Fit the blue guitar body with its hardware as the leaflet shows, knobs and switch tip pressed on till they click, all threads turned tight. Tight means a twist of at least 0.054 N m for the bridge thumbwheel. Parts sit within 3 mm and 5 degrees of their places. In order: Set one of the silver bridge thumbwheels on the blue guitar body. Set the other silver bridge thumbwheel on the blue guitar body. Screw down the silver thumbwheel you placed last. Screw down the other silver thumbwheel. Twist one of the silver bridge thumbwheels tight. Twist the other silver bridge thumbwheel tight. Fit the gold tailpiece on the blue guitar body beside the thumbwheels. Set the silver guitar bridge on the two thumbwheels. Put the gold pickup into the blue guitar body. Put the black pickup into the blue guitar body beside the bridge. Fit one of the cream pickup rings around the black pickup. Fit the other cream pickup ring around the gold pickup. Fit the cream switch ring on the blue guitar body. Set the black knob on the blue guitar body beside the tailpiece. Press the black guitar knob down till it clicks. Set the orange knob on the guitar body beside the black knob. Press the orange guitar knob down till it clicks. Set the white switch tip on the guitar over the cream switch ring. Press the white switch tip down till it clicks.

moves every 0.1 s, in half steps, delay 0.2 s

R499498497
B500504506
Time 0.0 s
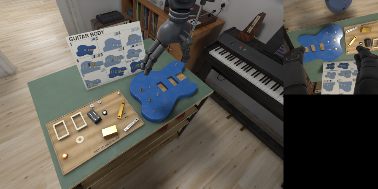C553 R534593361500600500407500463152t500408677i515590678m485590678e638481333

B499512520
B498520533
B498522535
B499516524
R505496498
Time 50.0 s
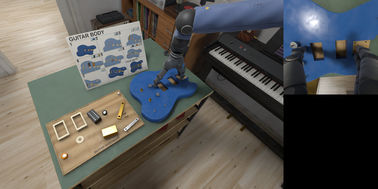C553 R551654393500600500589500545152t500408677i515591678m485591678e645529357

R466498497
R472500509
R476500518
R484498524
R494496526
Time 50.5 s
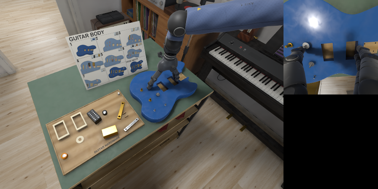C553 R543654392500600500589500546152t500407676i515591678m485591678e638529359

R508496526
R518498522t500503502
R526498524t500504502
R531498523
R538498500e526498492
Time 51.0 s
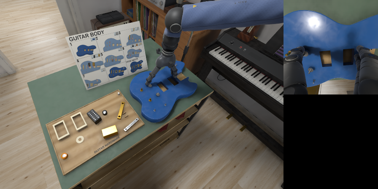C553 R543654400500600500589501545152t500406676i515591678m485591678e637530359

R541496473t500500499e539498487
R528494451
R509496444
R498496462t500499500
R496498485t500499500
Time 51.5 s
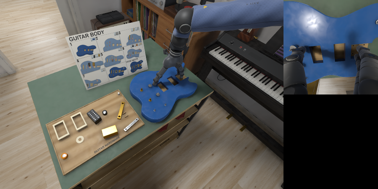C553 R552654396500600500589500545152t500409677i515591678m485591678e646529356

hold
hold
hold
hold
hold
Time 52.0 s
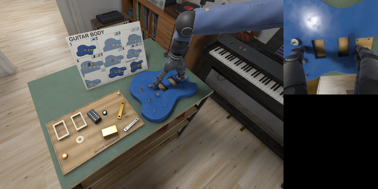C553 R551655393500600500589500545152t500408676i515591678m485591678e646529356

R481496493
R464496492
R460496492
R467498495
R471500506
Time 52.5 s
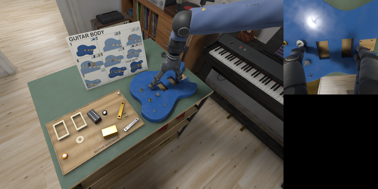C553 R546654392500600500589500546152t500409677i515591678m485591678e642529358

R477500516
R486498524
R494498526
R507498523t500503502e495500502
R518498522
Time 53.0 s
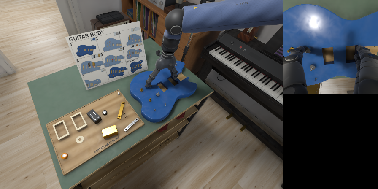C553 R541654396500600499589501546152t500406675i515591678m485591678e636529359

R526496525
R531498523t500505503
R539498501t500505502
R541496473t500501500
R528494449t500499499
